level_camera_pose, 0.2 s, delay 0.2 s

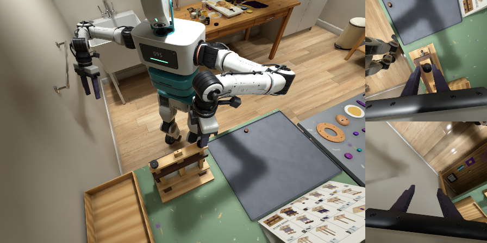R -551 641 678, -16 94 -30, 88 0 -47, 66. L 28 557 321, -4 100 0, 19 0 -98, 34. Base. Camera 906, -7 81 59, 100 8 0
R362660420484594470588500453066 L507639330496600500519500402034 B500500500

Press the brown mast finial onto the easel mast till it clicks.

L522645339485599504492503400034
